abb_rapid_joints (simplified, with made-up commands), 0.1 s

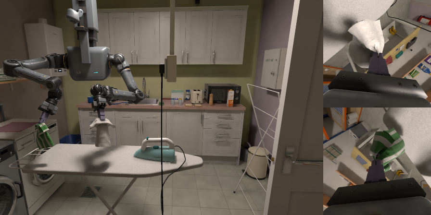R joints 83 32 -109 114 -79 -57 128, 510 -184 1147, 66 -19 -73, -49 62 -61, 2. L joints 22 28 -41 112 4 -89 -13, 561 188 1170, 63 21 -75, 55 56 62, 4. Torso joints 672. Base. Camera 1676 438 1497, -97 10 -23, 10 99 0
T_ROB_R: MoveAbsJ [83.1,32.0,-108.8,113.6,-79.4,-57.3,128.4], v10, fine, tool0;
T_ROB_R: g_MoveTo 2.1;
T_ROB_L: MoveAbsJ [22.1,28.1,-40.5,111.6,4.2,-88.6,-12.6], v10, fine, tool0;
T_ROB_L: g_MoveTo 3.6;
Set_torso [672.3];
Set_base [0.0,0.0,0.0];

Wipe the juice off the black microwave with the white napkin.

T_ROB_R: MoveAbsJ [85.5,32.7,-110.1,115.9,-78.6,-60.9,121.0], v150, fine, tool0;
T_ROB_R: g_MoveTo 3.2;
T_ROB_L: MoveAbsJ [23.9,30.6,-40.6,113.9,1.7,-87.5,-15.3], v200, fine, tool0;
T_ROB_L: g_MoveTo 3.7;
